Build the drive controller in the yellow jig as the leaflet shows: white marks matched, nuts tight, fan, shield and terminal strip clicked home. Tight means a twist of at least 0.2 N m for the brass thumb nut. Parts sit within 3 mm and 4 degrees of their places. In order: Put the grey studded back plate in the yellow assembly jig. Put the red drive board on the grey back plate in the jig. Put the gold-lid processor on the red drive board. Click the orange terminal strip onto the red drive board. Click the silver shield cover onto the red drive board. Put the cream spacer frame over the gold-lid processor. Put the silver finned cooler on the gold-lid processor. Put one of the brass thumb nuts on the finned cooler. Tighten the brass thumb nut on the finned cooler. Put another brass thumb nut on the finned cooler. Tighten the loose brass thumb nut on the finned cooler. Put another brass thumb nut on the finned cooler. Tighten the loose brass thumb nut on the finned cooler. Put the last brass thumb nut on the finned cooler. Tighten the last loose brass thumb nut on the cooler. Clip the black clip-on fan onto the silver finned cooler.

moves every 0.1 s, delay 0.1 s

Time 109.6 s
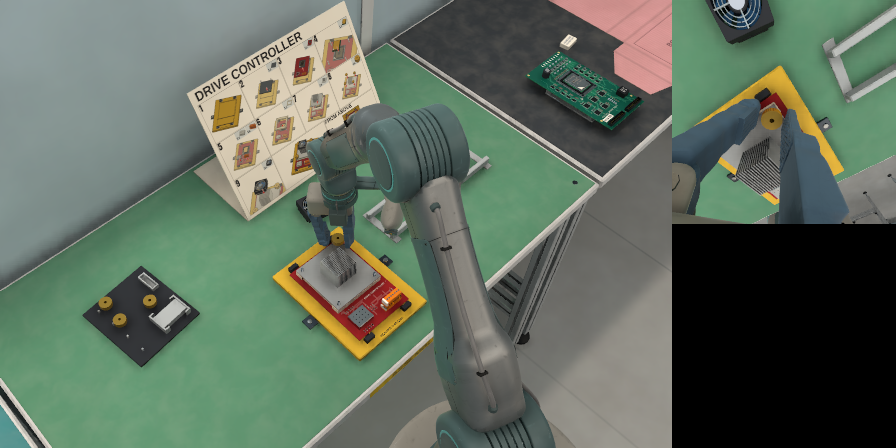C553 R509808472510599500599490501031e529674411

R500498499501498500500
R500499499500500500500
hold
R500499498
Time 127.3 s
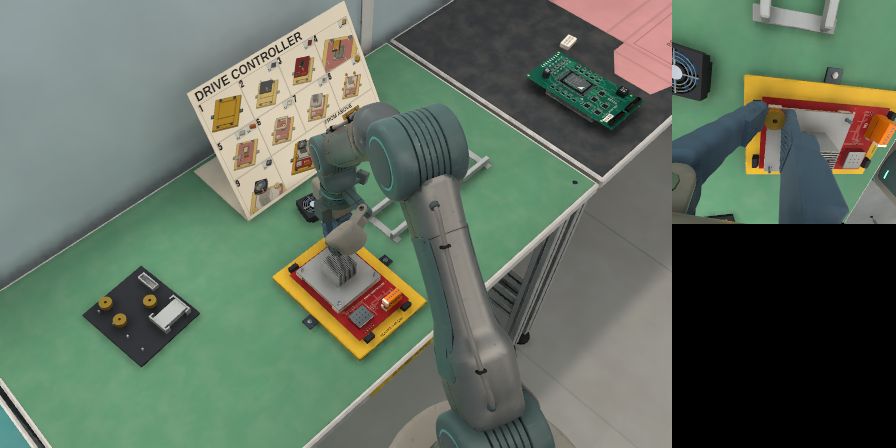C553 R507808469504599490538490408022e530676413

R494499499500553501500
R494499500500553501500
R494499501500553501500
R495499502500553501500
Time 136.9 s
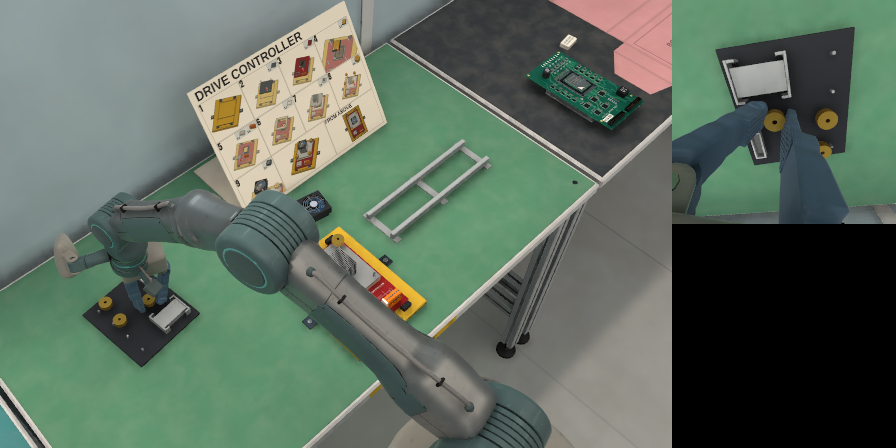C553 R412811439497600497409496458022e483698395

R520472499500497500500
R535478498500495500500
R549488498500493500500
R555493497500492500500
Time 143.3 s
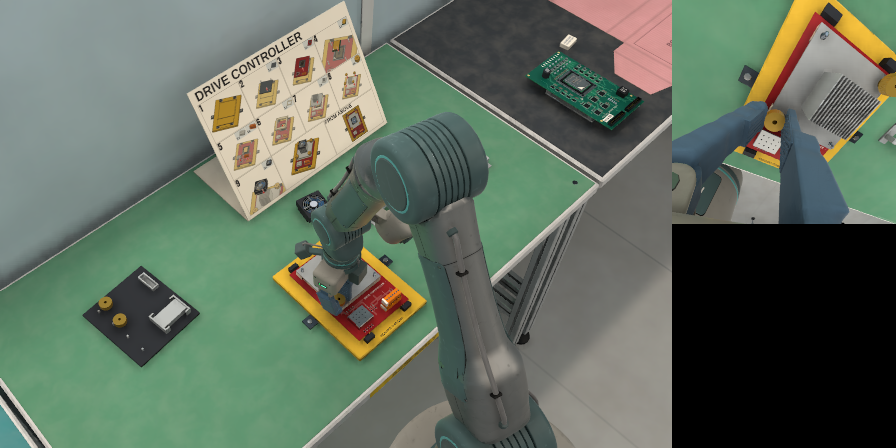C553 R507808439502600504554496584022e530661394

R498499501500476499500
R496499502501454499500
R494499501502444500500
R494498499502442500500
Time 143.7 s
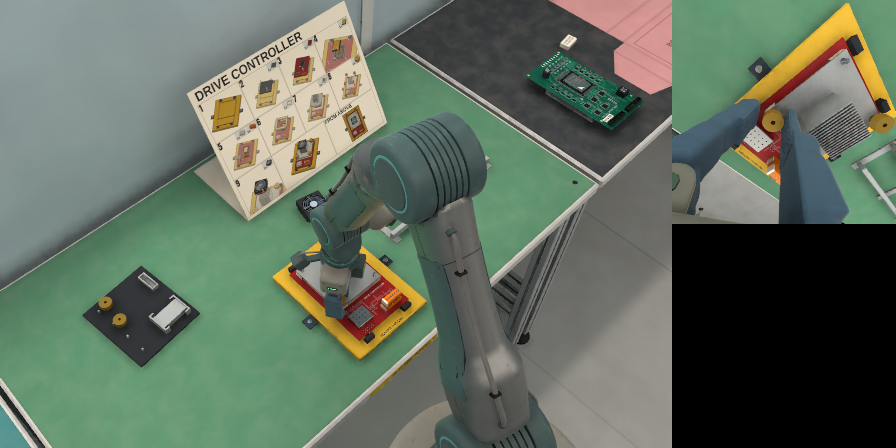C553 R506808440500600505501495600031e530662394

R494498498502441500500
R494498496501441500500
R495499495501443501500
R495499494501444501500
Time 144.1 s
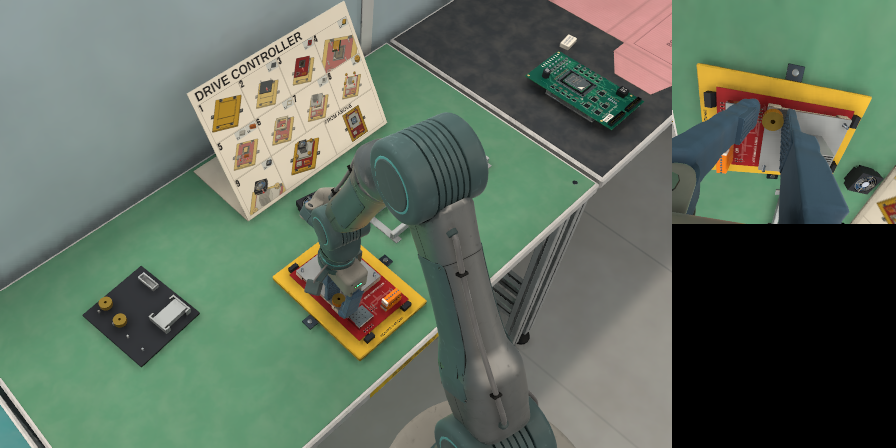C553 R503808438495600505424493565031e530661393

R497499493501444501500
R498498492500444501500
R500498492500444501500
R501499492500443502500
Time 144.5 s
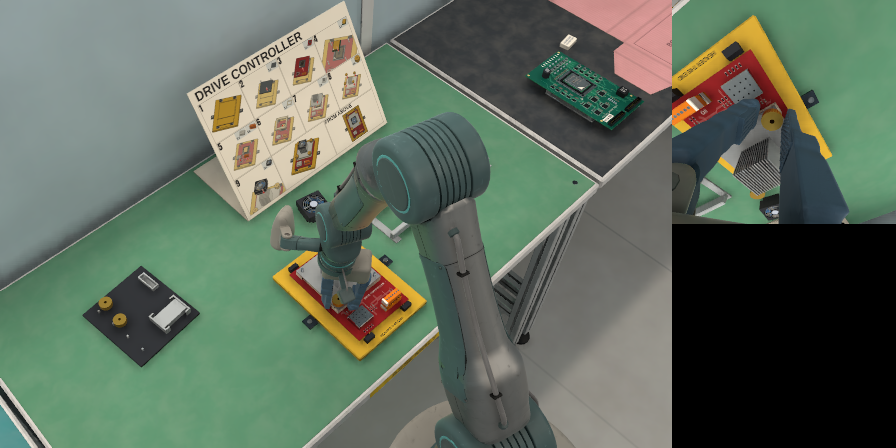C553 R502808436492600499401492486031e531661394

R503499492499442501500
R504499492499443500469
R504499495499461500500
R503499500
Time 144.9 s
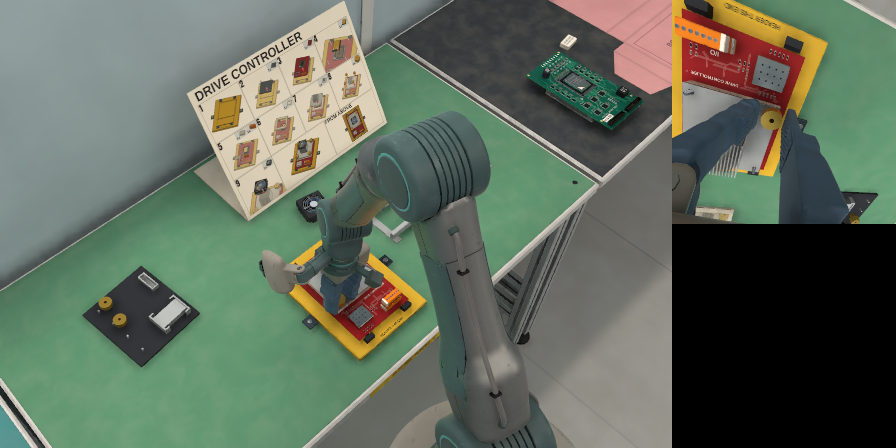C553 R503808433494600493438490422031e531662395

R501499503499517501500
R498499503499543501500
R498499504500556500500
R498499505500559500500
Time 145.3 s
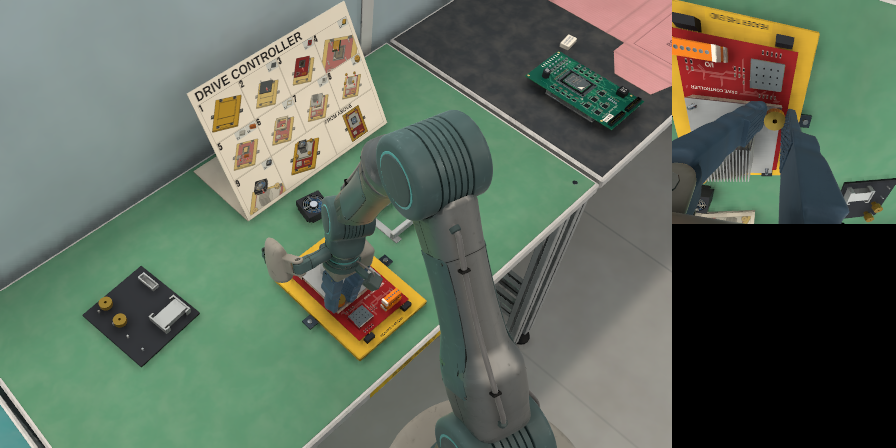C553 R503808435490599496408489461023e532661395

R500499505500558500500
R501499505500556500500
R502499504500554500500
R503499504500552500500
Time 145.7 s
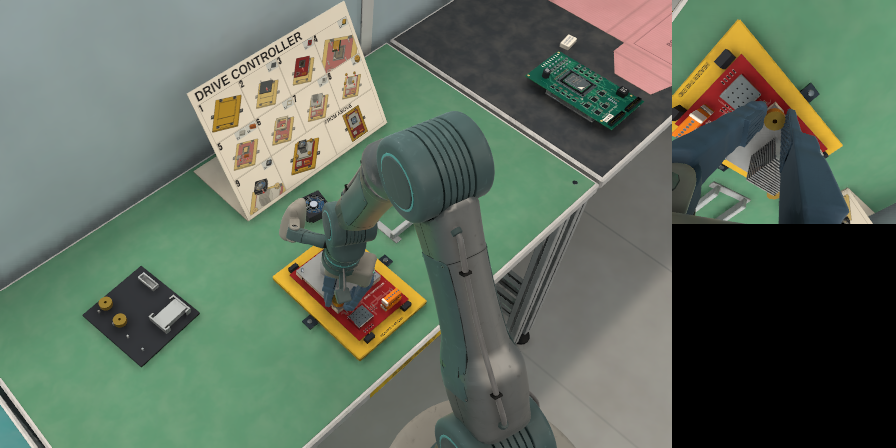C553 R503808438490599504410490543023e532661393

R503499503500551500500
R504499502501550500500
R504499501501549500500
R505499501500549500500
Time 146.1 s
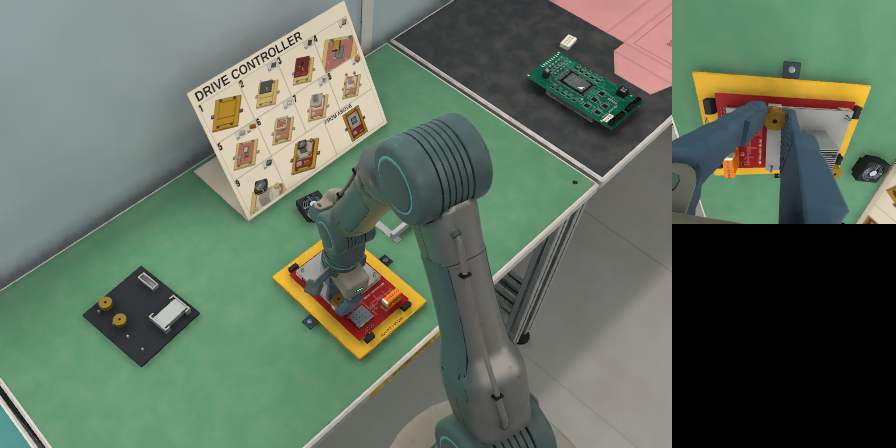C553 R505808439496599510464489593023e531660392

R505499500500550500500
R505499499500552500500
R505499498500554500510
R505499498500541500508
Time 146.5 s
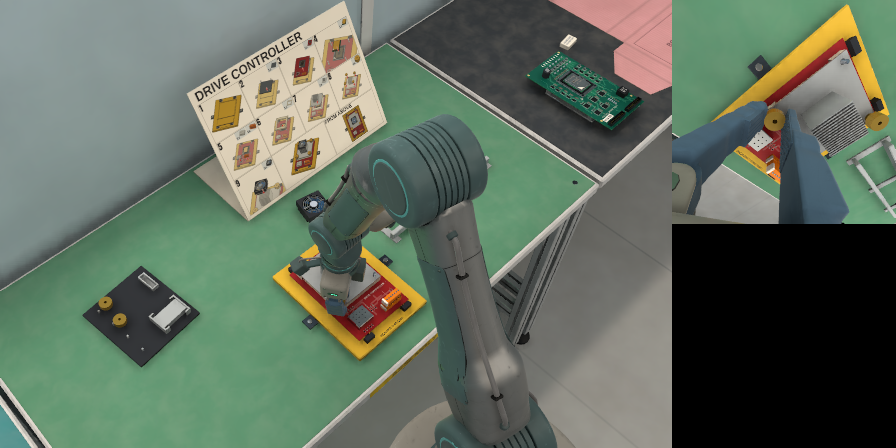C553 R507808439504599510539489591024e529661392

R503499500500519500500
R501499501499490500500
R496498503500463500500
R494498502500449500500
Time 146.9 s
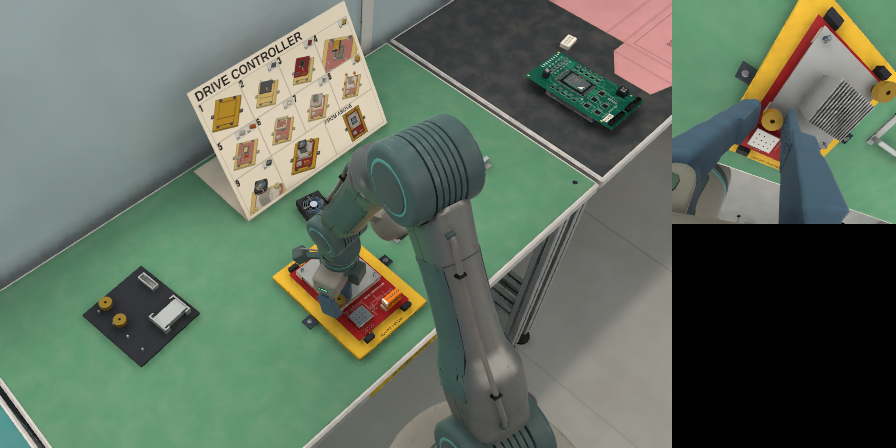C553 R507808440503599510532490594031e529661393

R493499500500448500500
R493499499501449500500
R494499497501449500500
R494498496500449500500
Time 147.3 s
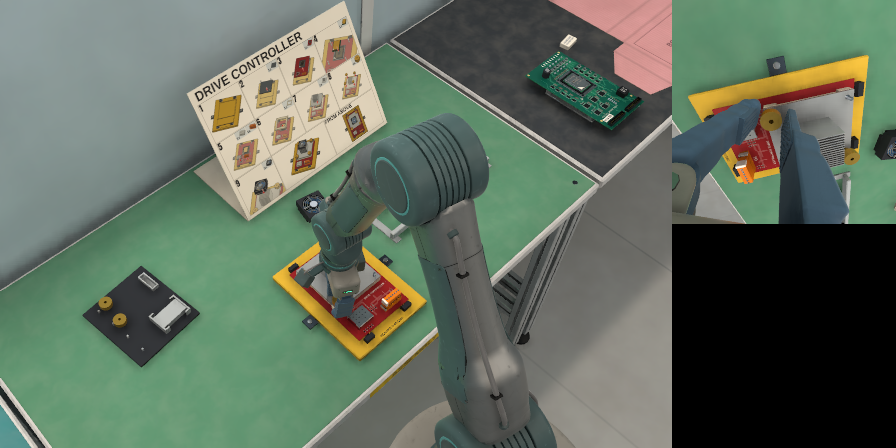C553 R504808440496599509457490590031e530661393

R495498495500449500500
R495499494500449500500
R497499492500447500500
R498499492500445500500
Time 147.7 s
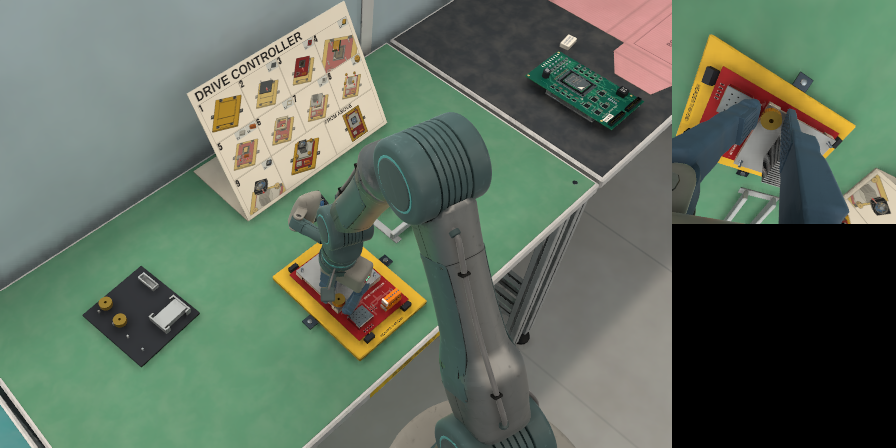C553 R502808438491600504406490534031e531661393

R500499491500444501500
R501499491500443501500
R503499492500442500500
R504499492500441499500
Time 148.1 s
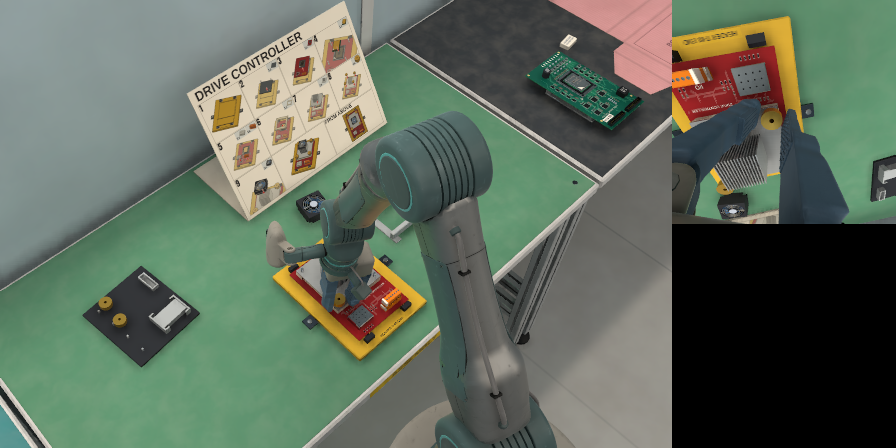C553 R502808434491599495413490452031e531661394

R504499494500455500500
R502499496500478500500
hold
hold
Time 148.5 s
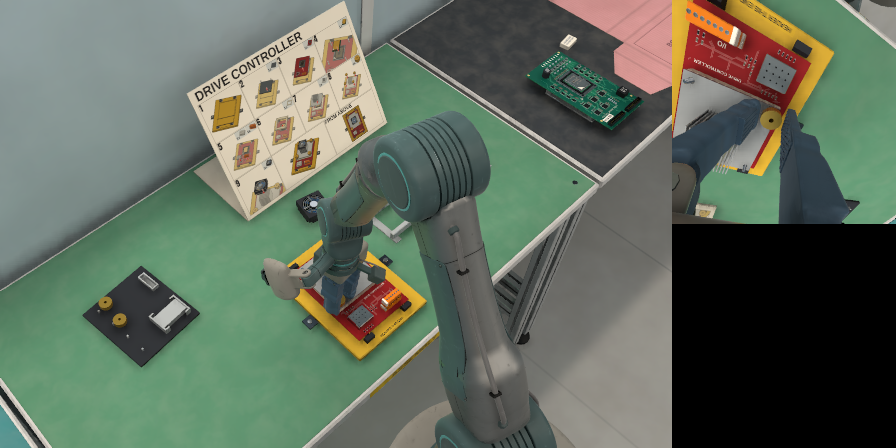C553 R503808433494599492440490420031e531662395

R501499500
R501499500500500500470
R502499501
R501500502500513500500
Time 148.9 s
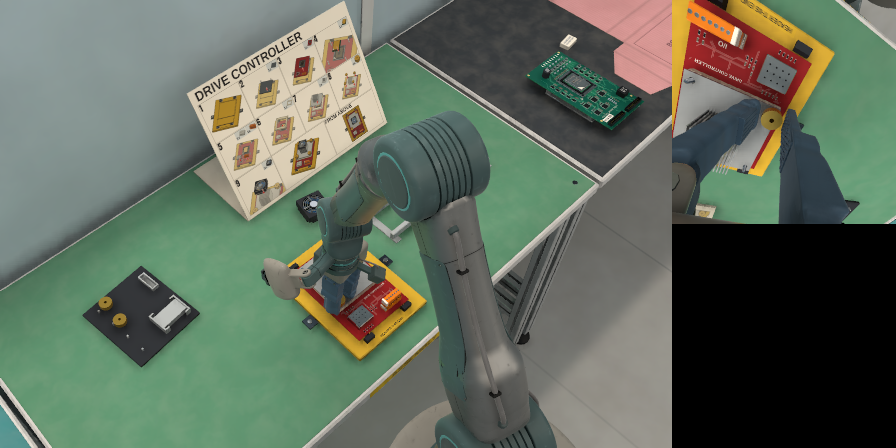C553 R504808433494599492440490420026e531662395

R499499503499537500500
R498499504500553500500
R498499505500558501500
R499499505500558501500
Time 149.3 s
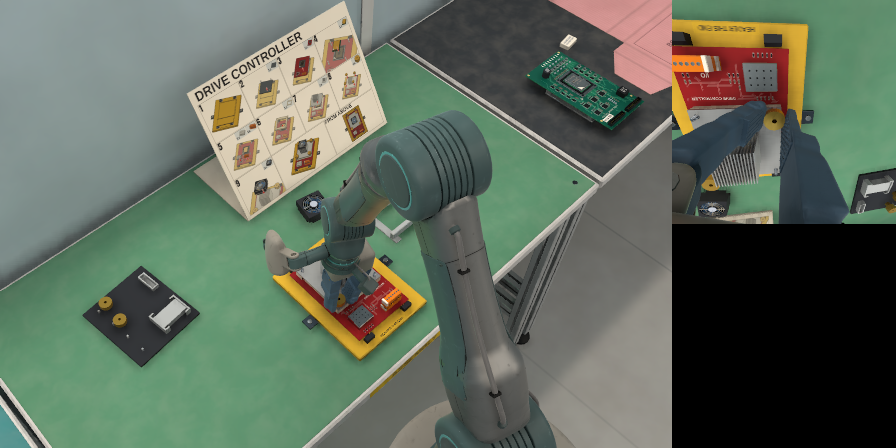C553 R503808435490599497404490476024e532661395

R501499505500557500500
R502499505500555500500
R503499504500553501500
R503499503500551501500
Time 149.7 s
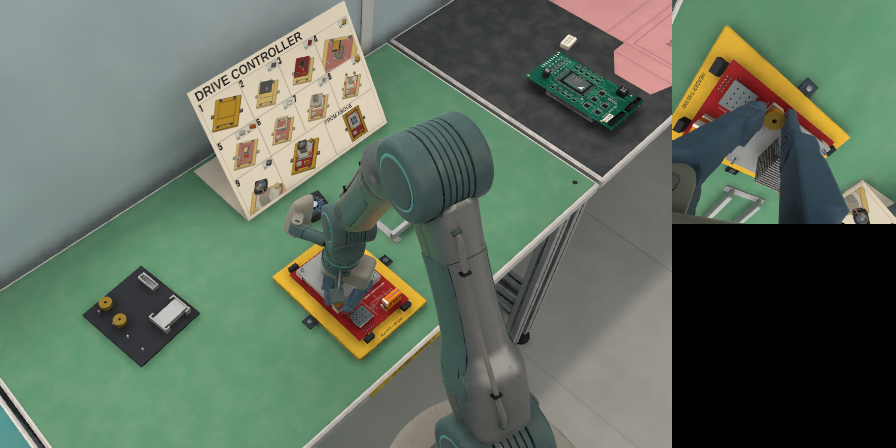C553 R503808438491599505417490555024e532661393

R504499502500550500500
R504499502501550500500
R505499501501550500500
R505499500500550500500
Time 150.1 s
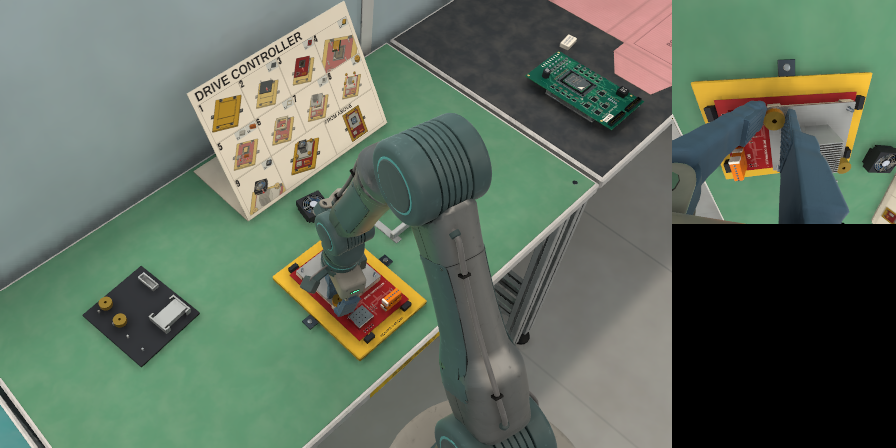C553 R505808439498599510477490597024e530661392

R505499499500551500500
R505499498500553500500
R504499498500547500510
R503499500500526500507
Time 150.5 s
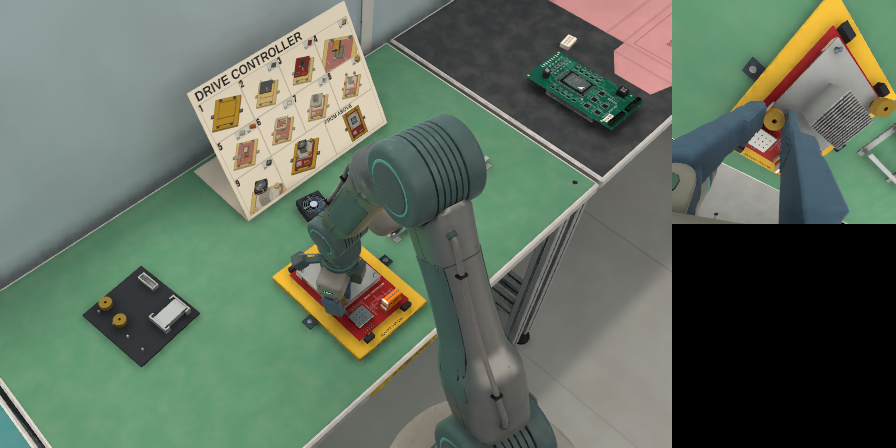C553 R508808439505599509549489587027e529661392

R501499501500499500500
R498499502500470500500
R495498502500452500500
R493498501500447500500
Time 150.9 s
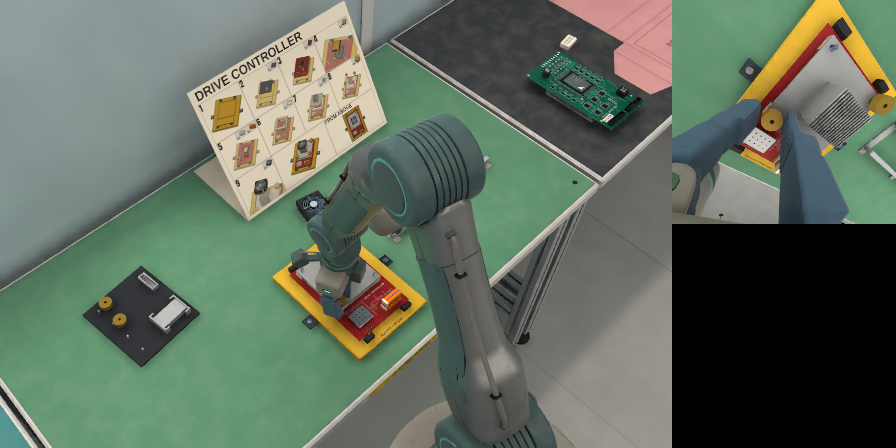C553 R507808440502599510518490598031e529661393

R493499499501448500500
R494499498501449500500
R494498497500449500500
R494498495500449500500
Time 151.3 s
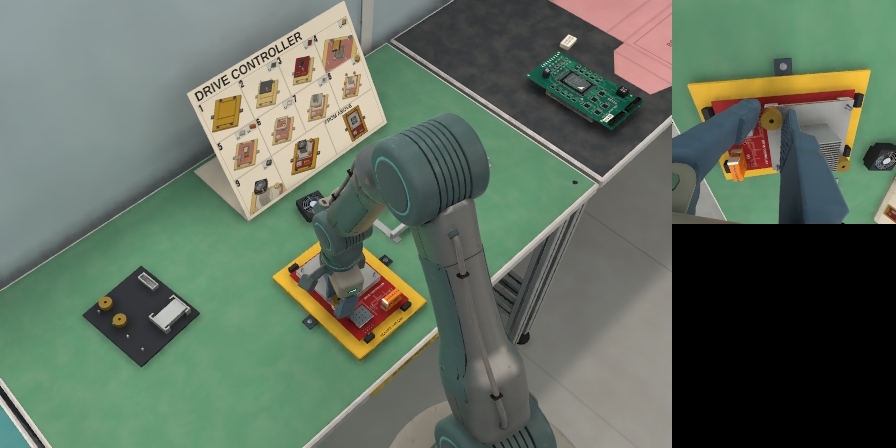C553 R504808440495600508445490583031e530661393

R495499494500449500500
R496499493500449501500
R497499492500447501500
R499499491500444500500
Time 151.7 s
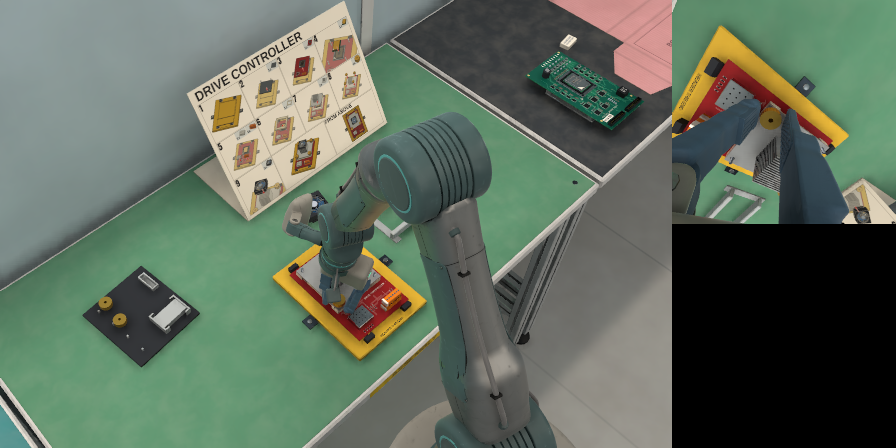C553 R502808437490599502403490520031e531661394

R501499491500443500500
R503499491500442500500
R504499492500441500500
R505499494500448500469
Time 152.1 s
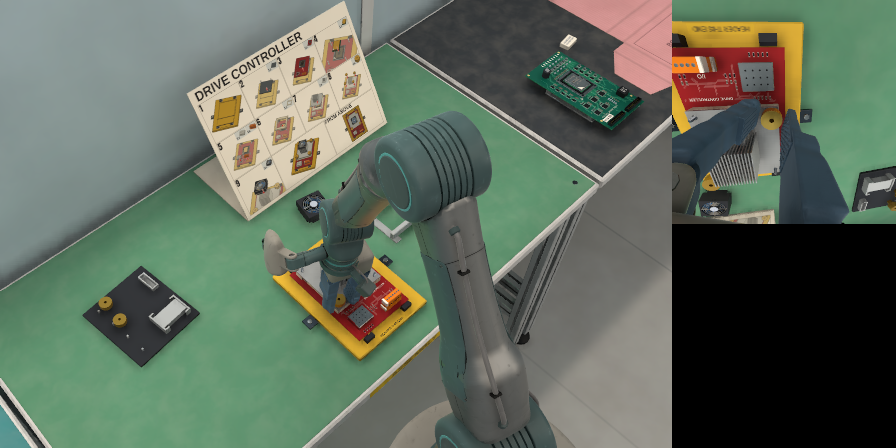C553 R503808434492599494422490439031e531662395

R504500497500471500500
R503500500499499500500
R499499502499528500500
R498499504500550500500
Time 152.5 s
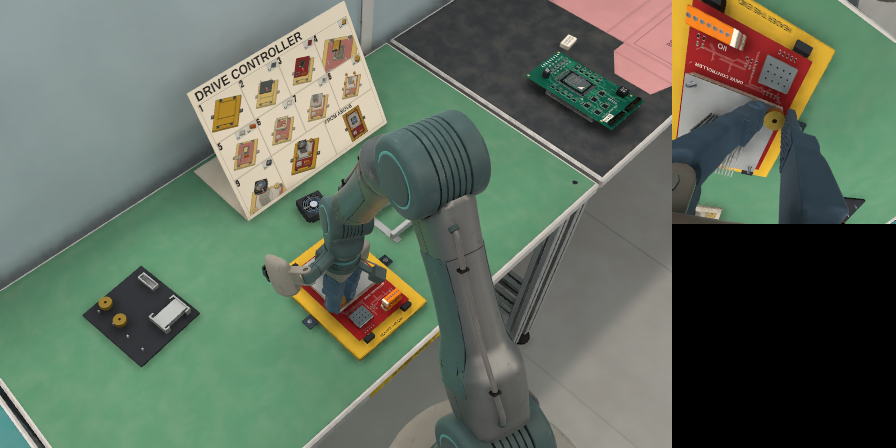C553 R503808434492599493427489433023e531662395

R498499505500558500500
R499499505500559500500
R500499505500558501500
R501499505500555501500
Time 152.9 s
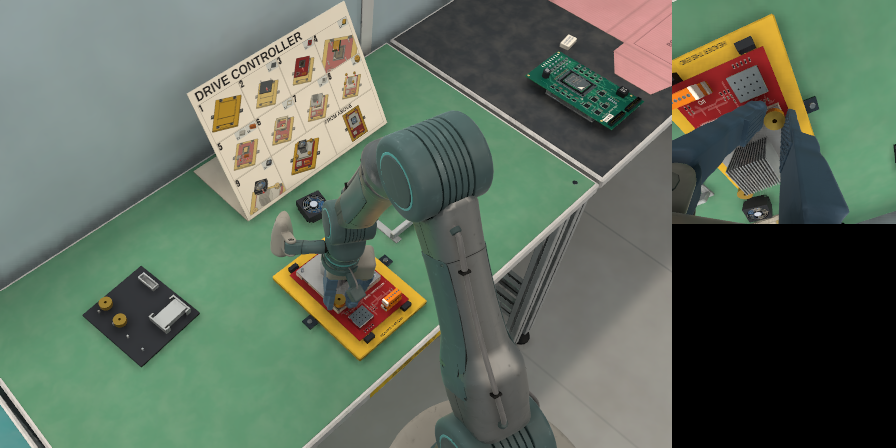C553 R503808437490599501401490513023e532661394

R502499504500553501500
R502499503500552501500
R503499503501550501500
R504499502501549500500
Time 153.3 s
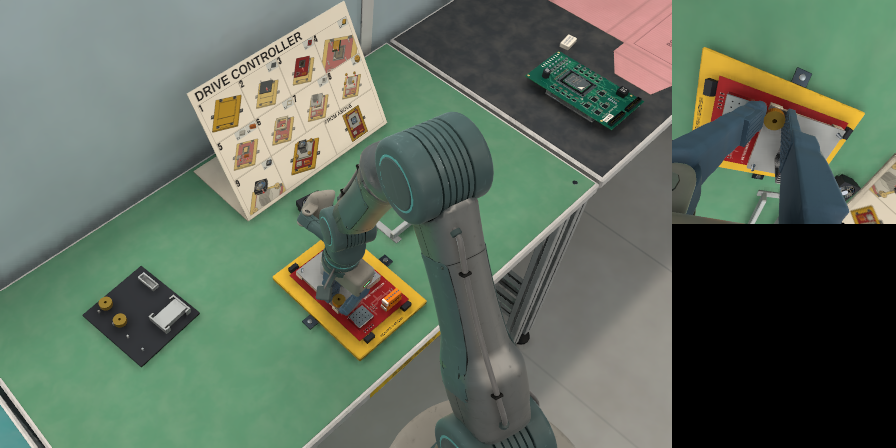C553 R504808439494599508439490578023e531661393

R504499501500549500500
R504499500500550501500
R504499499500551501500
R505499498500553500500
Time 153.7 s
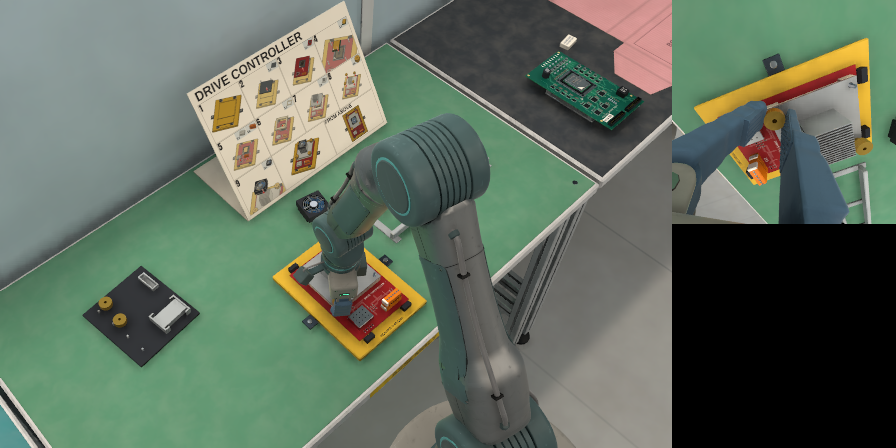C553 R507808439500600510508490599023e530661392

R504499498500551500500
R502499498500533500500
hold
hold
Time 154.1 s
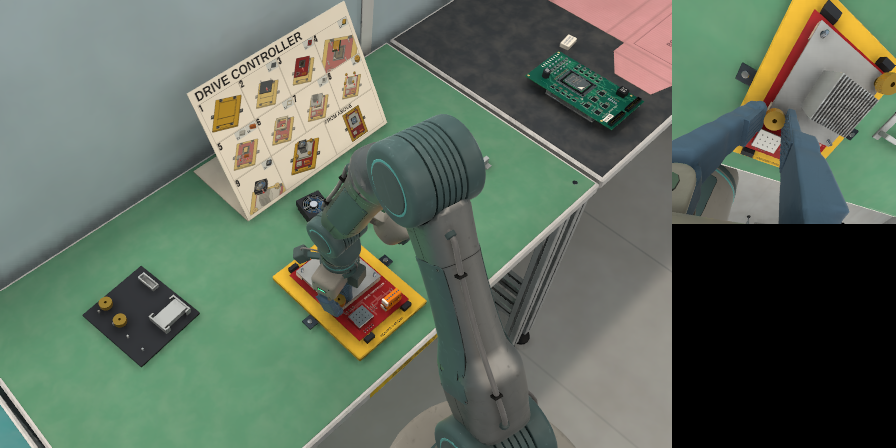C553 R508808439506599508555490583023e529661393

hold
R500499501500500500510
R500498502500496500508
R498498504501476500500
R495498504501456500500
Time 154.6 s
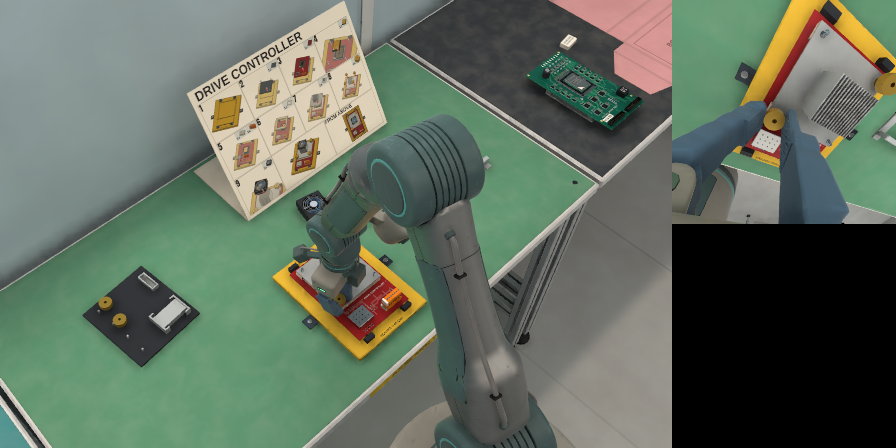C553 R507808440504599509542490590032e529661393

R494499501500448500500
R493499500500448500500
R493499498501448500500
R493498496501449500500
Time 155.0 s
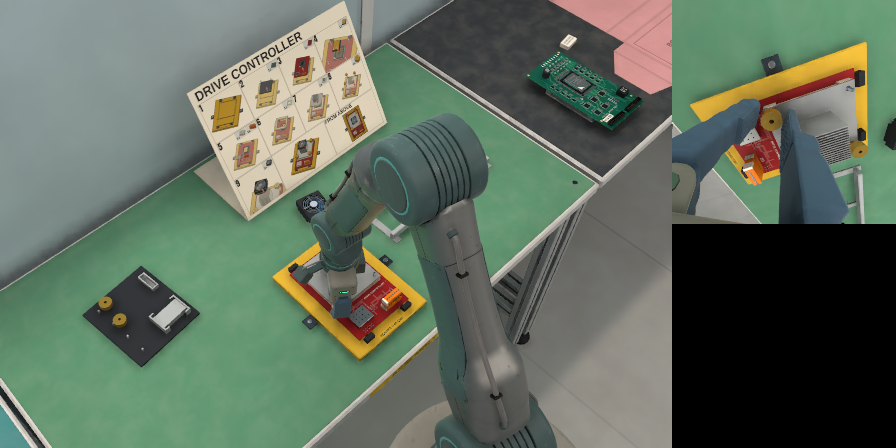C553 R504808440497599510467490594031e530661393

R494498495501449500500
R495499495500449500500
R496499494500449500500
R497499492500447500500
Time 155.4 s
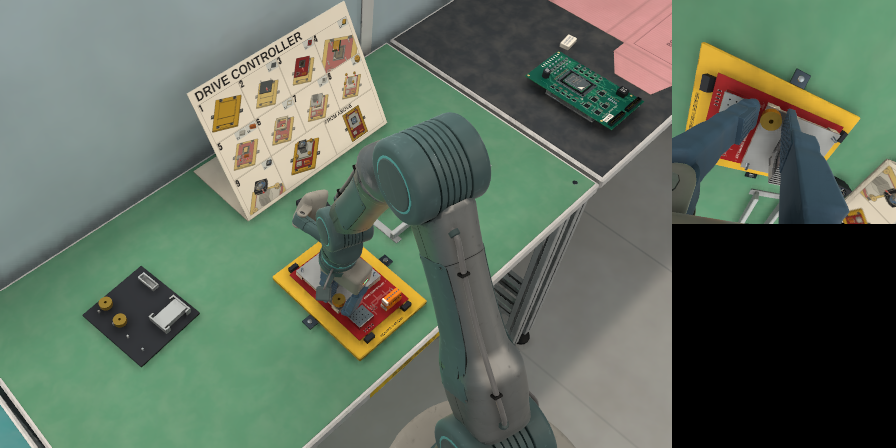C553 R502808438491600505411490545031e531661393

R499499491500445500500
R501499491500443500500
R502499491500442500500
R504499492500442500500
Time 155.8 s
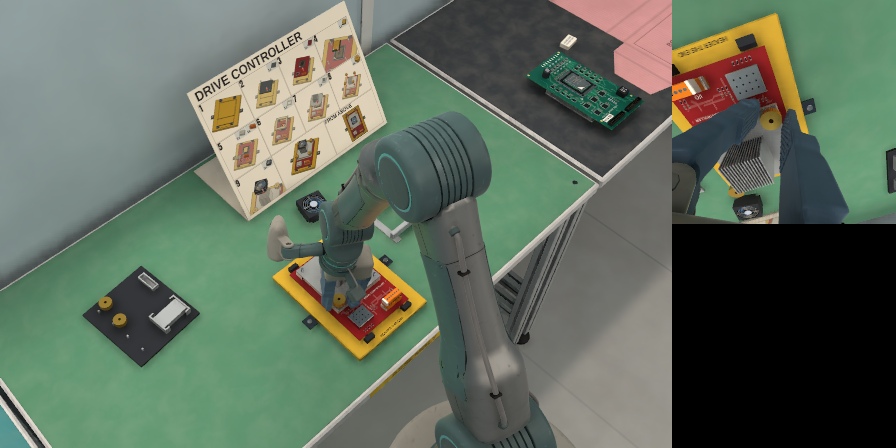C553 R502808435491600497408490463031e531661394

R505499493499444500469
R504499496499463500500
R503499500500489500500
R501499503500520500500
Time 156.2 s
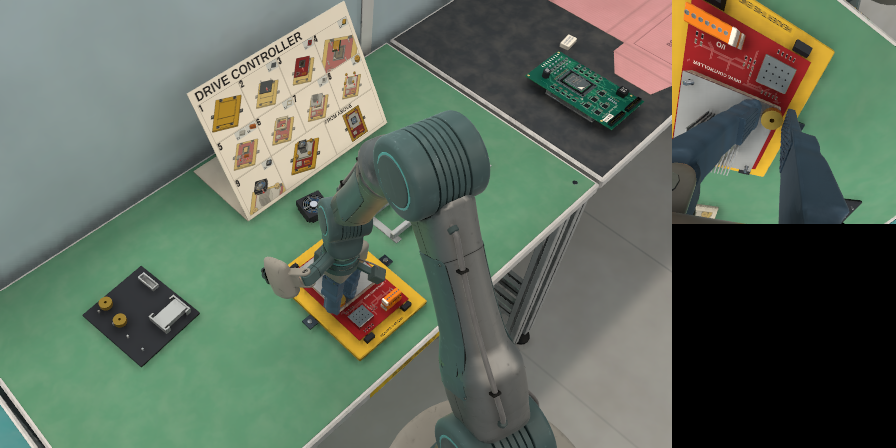C553 R504808434493599492439490421023e531662395

R498499502499545500500
R497499504499557500500
R498499504500559500500
R499499505500558501500
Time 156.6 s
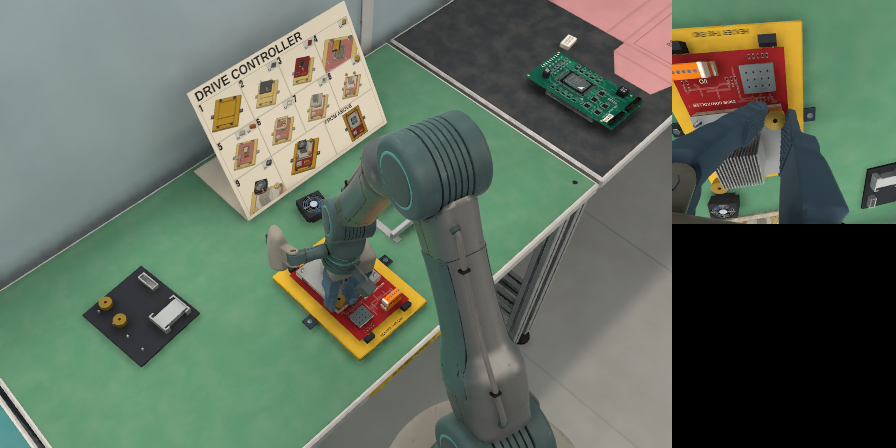C553 R503808436490599498402490484022e532661395

R500499505500557501500
R501499504500555500500
R502499504500552500500
R503499503501550501500
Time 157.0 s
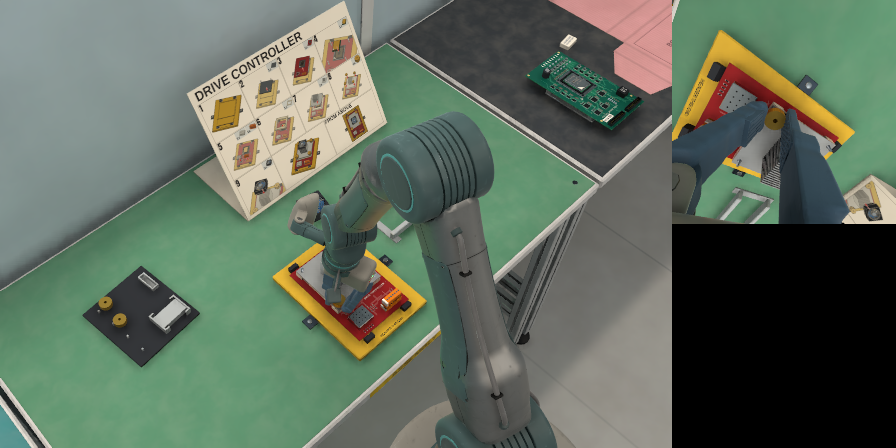C553 R504808438492600506422490561022e531661393

R503499502501549501500
R503499502500549500500
R504499501500550500500
R504499500500551501500
